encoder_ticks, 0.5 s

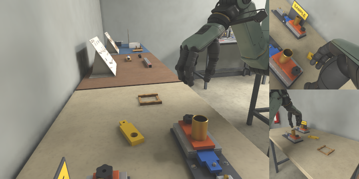R joints -40 -4 143 -5 -101 5, 383 255 181, 3 2 -100, 85 53 4, 49, tips 19 22 148, 31 90 150, 8 90 150, -13 48 79. Torso joints 705. Camera 461 799 351, 21 -91 -35, -98 -20 -6
1594,2007,3677,1991,904,2106,49,19,22,148,31,90,150,8,90,150,-13,48,79,705

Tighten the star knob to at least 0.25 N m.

done
